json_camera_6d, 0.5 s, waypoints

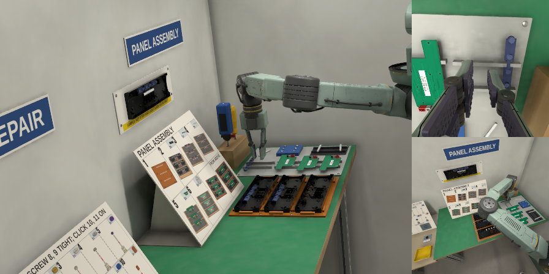R 178 54 2122, 14 94 30, -95 5 32, 18. Base. Camera 694, -13 -96 -27
{"arm": {"position": [0.178, 0.054, 2.122], "rotation": [-0.287, 0.326, -0.901, -0.947, 0.046, 0.318], "gripper": 0.018}, "base": [0.000, 0.000, 0.000]}

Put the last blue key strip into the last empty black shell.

{"arm": {"position": [0.160, 0.037, 2.201], "rotation": [-0.281, 0.293, -0.914, -0.951, 0.044, 0.306], "gripper": 0.018}, "base": [-0.001, 0.000, 0.000]}
